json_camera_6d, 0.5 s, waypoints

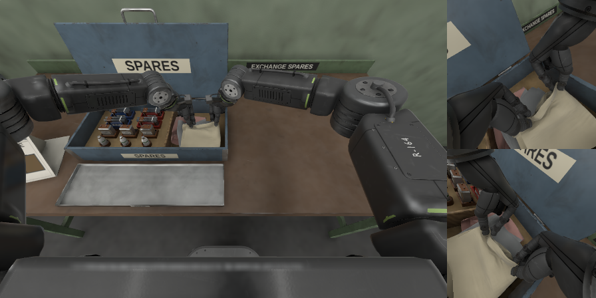R -33 -104 636, -10 77 63, -41 -60 68, 0, tips 13 27 105, 20 40 105, 6 39 105, -8 36 47, -18 35 43. L -117 -98 630, 22 74 64, -14 67 -73, 0, tips 12 -26 105, 20 -38 104, 7 -39 106, -8 -36 47, -18 -35 42. Base. Head 0 55. Camera 548, 0 -57 -82
{"right": {"position": [-0.033, -0.104, 0.636], "rotation": [-0.906, 0.187, -0.379, -0.411, -0.605, 0.682], "gripper": 0.000, "thumb": [0.013, 0.027, 0.105], "index": [0.020, 0.040, 0.105], "middle": [0.006, 0.039, 0.105], "ring": [-0.008, 0.036, 0.047], "little": [-0.018, 0.035, 0.043]}, "left": {"position": [-0.117, -0.098, 0.630], "rotation": [0.964, -0.073, -0.255, -0.141, 0.671, -0.727], "gripper": 0.000, "thumb": [0.012, -0.026, 0.105], "index": [0.020, -0.038, 0.104], "middle": [0.007, -0.039, 0.106], "ring": [-0.008, -0.036, 0.047], "little": [-0.018, -0.035, 0.042]}, "base": [0.000, 0.000, 0.000], "head": [0.001, 0.961]}

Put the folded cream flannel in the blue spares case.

{"right": {"position": [-0.032, -0.114, 0.674], "rotation": [-0.910, 0.185, -0.371, -0.407, -0.575, 0.710], "gripper": 0.000, "thumb": [0.014, 0.044, 0.100], "index": [0.018, 0.034, 0.102], "middle": [0.004, 0.033, 0.102], "ring": [-0.009, 0.035, 0.047], "little": [-0.018, 0.035, 0.043]}, "left": {"position": [-0.117, -0.112, 0.667], "rotation": [0.966, -0.080, -0.245, -0.137, 0.646, -0.751], "gripper": 0.000, "thumb": [0.014, -0.039, 0.101], "index": [0.018, -0.033, 0.102], "middle": [0.005, -0.032, 0.102], "ring": [-0.008, -0.035, 0.047], "little": [-0.018, -0.035, 0.042]}, "base": [0.000, 0.000, 0.000], "head": [0.000, 0.961]}
